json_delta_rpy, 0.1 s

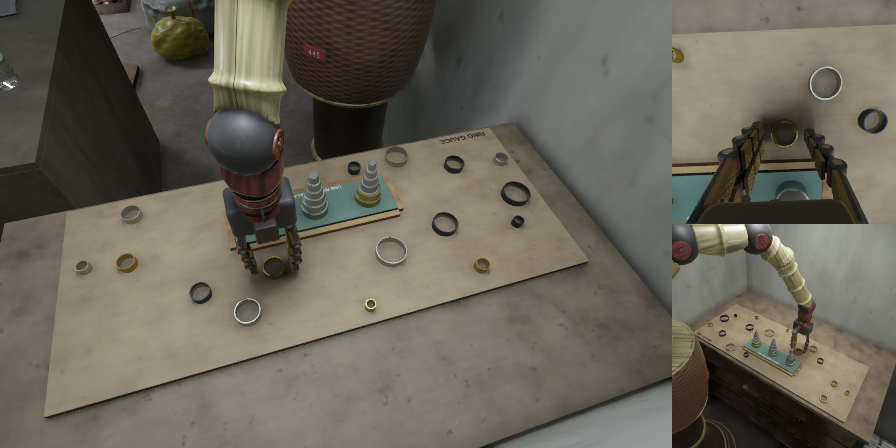R 659 202 53, 1 0 -100, 73 -68 0, 55. Camera 887 446 635, -50 -27 -83, -51 86 3

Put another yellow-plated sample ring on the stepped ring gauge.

{"arm": {"position": {"x": 0.0, "y": 0.1, "z": -1.6}, "grip": 0.22}}
